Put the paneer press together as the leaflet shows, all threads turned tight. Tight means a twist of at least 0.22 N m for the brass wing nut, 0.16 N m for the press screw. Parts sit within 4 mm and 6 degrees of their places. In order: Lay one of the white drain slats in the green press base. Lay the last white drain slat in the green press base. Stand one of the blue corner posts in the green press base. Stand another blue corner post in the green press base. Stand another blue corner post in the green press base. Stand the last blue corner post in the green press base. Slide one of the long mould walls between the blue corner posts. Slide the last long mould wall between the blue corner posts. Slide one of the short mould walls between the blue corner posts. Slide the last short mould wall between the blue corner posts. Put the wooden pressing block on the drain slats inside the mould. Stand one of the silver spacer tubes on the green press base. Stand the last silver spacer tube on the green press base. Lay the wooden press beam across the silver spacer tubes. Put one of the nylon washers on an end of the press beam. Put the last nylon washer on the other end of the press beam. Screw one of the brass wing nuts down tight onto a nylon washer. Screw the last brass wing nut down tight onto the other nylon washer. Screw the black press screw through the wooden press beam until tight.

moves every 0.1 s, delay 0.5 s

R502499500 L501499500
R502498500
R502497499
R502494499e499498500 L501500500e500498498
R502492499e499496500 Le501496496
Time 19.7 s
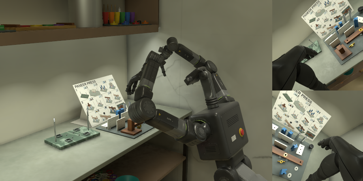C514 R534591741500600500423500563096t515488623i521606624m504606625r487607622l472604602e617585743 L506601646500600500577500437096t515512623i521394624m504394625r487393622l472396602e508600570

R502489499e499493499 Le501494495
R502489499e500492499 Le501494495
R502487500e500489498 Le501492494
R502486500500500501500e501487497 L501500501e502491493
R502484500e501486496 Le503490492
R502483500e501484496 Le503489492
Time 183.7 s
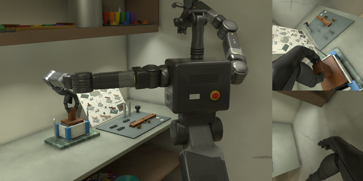C514 R576526765500600500481500598096t515488623i521606624m504606625r487607622l472604602e633521700 L408628666499600499434499425026t515474624i524432625m507432625r490458556l478459551e440572593

hold
L501498499
hold
hold
hold
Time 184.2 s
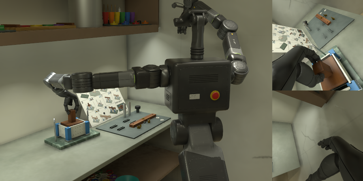C514 R576526765500600500481500598096t515488623i521606624m504606625r487607622l472604602e633521700 L408631666499600499434499425026t515474624i524432625m507432625r490458556l478459551e440572594

L501506500
L501515500
L501521500
L501521499
L501521499
L502519499
L502514500
L501509500
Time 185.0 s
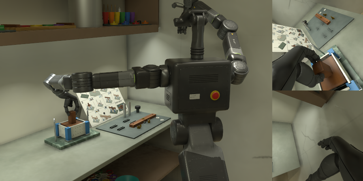C514 R577526765500600500481500598096t515488623i521606624m504606625r487607622l472604602e633521700 L408634666499600499434499425026t515474624i524432625m507432625r490458556l478459551e440572594

hold
hold
L501499500
hold
hold
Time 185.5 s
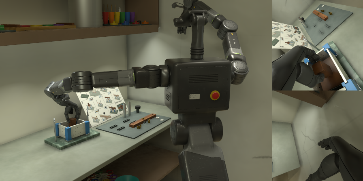C514 R576526765500600500481500598096t515488623i521606624m504606625r487607622l472604602e633521700 L408644666499600499434499425026t515474624i524432625m507432625r490458556l478459551e439572597

Lt501488497i499506498m499505498
L501498499t501500500i500501500m500501500
Lt500501500i500499500m500499500
Lt500501500i500498500m500498500
L502498500t500501500i500498500m500498500
Lt500502500i500497500m500497500
Lt500504500i500496500m500496500r500501504l500500502
Lm500497500l500501503
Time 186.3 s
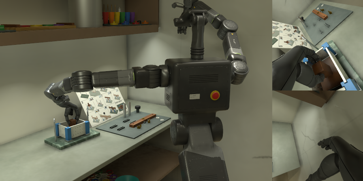C514 R577526765500600500481500598096t515488623i521606624m504606625r487607622l472604602e633521700 L408646665499600499434499425028t515475624i524432625m506432625r490458556l478459551e439572598

Lt500502500r501503504l501502506
L501495500r500501505
L501486499l500500503
L502473501r500499503l500500502
L505459504r500500502l500500502
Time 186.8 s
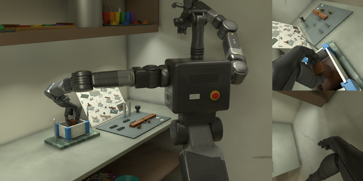C514 R576526765500600500481500598096t515488623i521606624m504606625r487607622l472604602e633521700 L408646665499600499434499425035t515478624i524428625m507428625r490458557l478459551e439572597

L514454514500499500500r500500502
L528459529
L540471544500498500500t500495500i499505500m500504500
L548483554i499503500m500502500
L550492556500498500500t500499500i500501500
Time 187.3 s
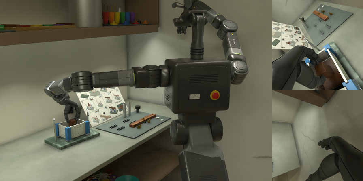C514 R576526765500600500481500598096t515488623i521606624m504606625r487607622l472604602e633521700 L408641666499600499434499425039t515480624i524426625m507426625r490460564l478460558e439572596

L551498556500498500500t500497500i500502500m500502500
L550501555500498500500t501490498i500506499m500505499r500499498l501500499
Re499500500 L549503555501498499500t500499500i500501500m500501500r500499500l501500500e501494543
L550505554501498499500i500499500m500500501r500500501e503493546
L550507555501498500500m500499501e506493549
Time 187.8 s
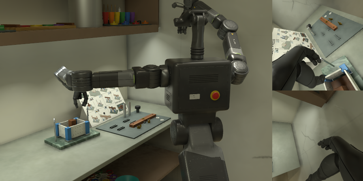C514 R577526765500600500481500598096t515488623i521606624m504606625r487607622l472604602e633521700 L421625682499600499435499424033t515477624i524429625m507429625r490460566l478461559e439571599

L550510554501498500500
L549511554501498500500
L548512553501498500500
L549514553501498500500e523502555
L546516550501498500500e527503554
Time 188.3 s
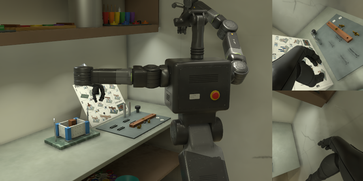C514 R576526765500600500481500598096t515488623i521606624m504606625r487607622l472604602e633521700 L443626710500600499438499422027t515474624i524431625m507431625r490460566l479461559e438569618

L541516544501498500500
L533516536
L524515525501499501500
L514512515501499501500
L506505506
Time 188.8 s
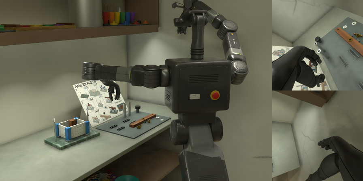C514 R576526766500600500481500598096t515488623i521606624m504606625r487607622l472604602e633521700 L466632738500600499440499420030t515475624i524431625m507431626r490460566l479461559e444569646

L502501501
hold
hold
L500504499
L499511500
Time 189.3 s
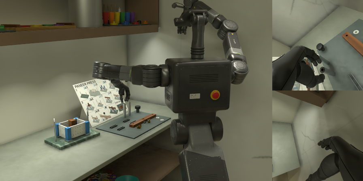C514 R577526766500600500481500598096t515488623i521606624m504606625r487607622l472604602e633520700 L480640756500600499442499418030t515475624i524431625m507431626r490460566l479461559e454572663

L499516499
L500516499
L501514499
L501512499t500496500i500502500m500504500
L501507499t500494500i500504500m500506500
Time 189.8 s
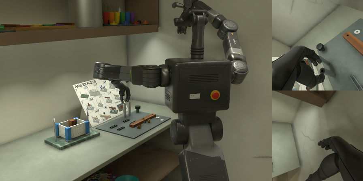C514 R577526765500600500481500598096t515488623i521606624m504606625r487607622l472604602e633520700 L480641756500600500442500418030t515475624i524431625m507431626r490460566l479461559e454573664

Li500504500m500506500
Lt500495500i500505500m500506500
Lt500496500i500505500m500506500
L501499499t500495500i500505500m500506499
Lt500500499i500505500m500501499
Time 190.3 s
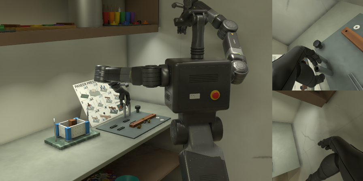C514 R576526765500600500481500598096t515488623i521606624m504606625r487607622l472604602e633520700 L479649756500600500442500418028t515475624i524431625m507432626r490460566l479461559e455577665

Lt500498499i500501500m500502499
Lt501488497i499503499m499505498r500500499l500500499
Lt502479493i499507497m499509496r500500497l500500497
Lt502482494
Li498509497r500500497l501500497
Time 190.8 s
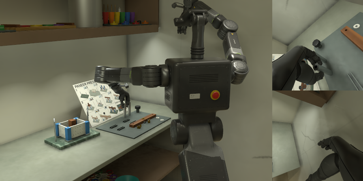C514 R576526765500600500481500598096t515488623i521606624m504606625r487607622l472604602e633520700 L479650756500600500442500418014t515468625i524438625m507441626r490460566l479461559e456578665

Li497511496m500506498r500500497
Lt501484495r500500497l500499498
Li498512496r500500497l500500498
Lt501483494r500500497l500500498
L501493498t501482494i498512496m500506498l500499498e499495499
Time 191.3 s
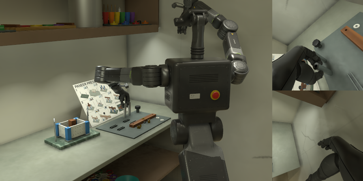C514 R576526765500600500481500598096t515488623i521606624m504606625r487607622l472604602e633520700 L479650756500600500442500418009t515465624i525438626m506444624r490460564l479461557e456578665

L501484498t501482493m500506497r500499498l500499498e498489499
L497471493i498513495e492483492
L488462484500499500500t501481493r500499499l500499499e484480481
L477458470500498500500t501479492i497515495m500508497r500499499l500499499e475479467
Re498500501 L467459459500497500500e471480456
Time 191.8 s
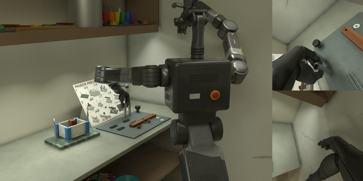C514 R576526765500600500481500598096t515488623i521606624m504606625r487607622l472604602e633520700 L479650756500600500442500418008t515465624i524438625m506444624r490460559l479460554e456578665

L462461453500497499500t502479492r499499499e470484449
L460464449499497500500r499499499e475489446
L459466448499497500500e479493443
L459468448499497500500
L458471447500497500500
